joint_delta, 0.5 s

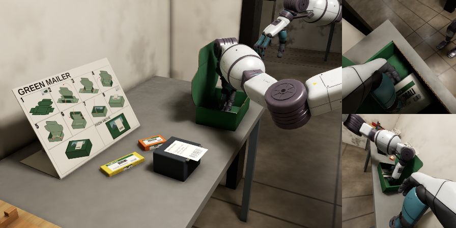R joints 82 72 -48 125 82 -66 4, 609 -259 224, 1 -1 -100, 71 71 0, 80, tips 21 8 153, 29 109 155, 6 108 154. L joints 89 17 -64 82 62 -98 -41, 751 7 45, 7 54 -84, 8 83 55, 54, tips 21 -24 153, 30 -97 155, 6 -99 153. Torso joints 432. Base. Camera 477 1266 596, 34 -84 -42, -93 -38 0

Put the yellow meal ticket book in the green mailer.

R500500500500500500500501t500501500i500501500m500500500 L481503525505517537487498t500501500i500502500m500505502 B500500500
